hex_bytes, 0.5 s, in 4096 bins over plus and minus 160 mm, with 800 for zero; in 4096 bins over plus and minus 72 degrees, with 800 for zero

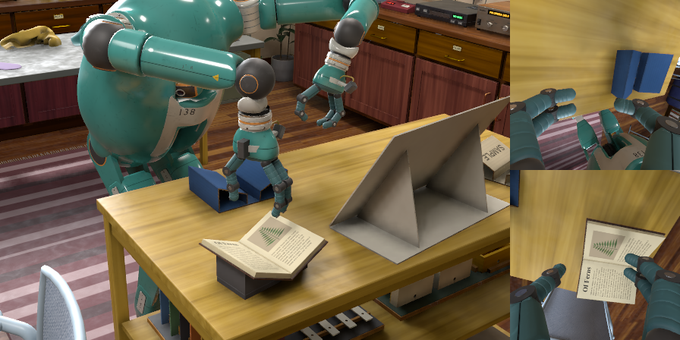R 9 558 1090, 3 100 -1, 82 -3 -57, 86, tips 0 -52 145, 12 51 147, -12 51 147. L 148 559 1504, -35 91 -24, -75 -42 -50, 49, tips 0 34 130, 12 -32 131, -12 -32 131. Base. Camera 687, 0 41 91, 100 -1 0

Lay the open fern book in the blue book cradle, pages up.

6949EE9027E27EF9405128008008008008008008008008007FD7F87FC8008008009BA800800800800800800800800800800800800
